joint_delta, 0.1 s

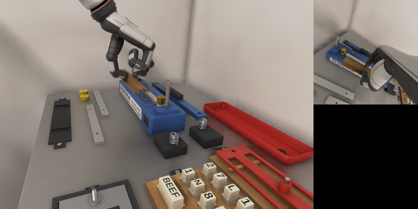R joints -7 -4 103 -31 55 22, 620 52 106, 2 9 -100, 94 -34 -1, 5, tips 24 46 155, 26 82 157, 9 64 89, -14 60 80, -31 59 73. Torso joints 326. Base. Camera 270 -430 266, 64 67 -38, 73 -68 5

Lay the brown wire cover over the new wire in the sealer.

R514557446517484488495t501506497i501495498m500499500r500500500l501499501 B500500500
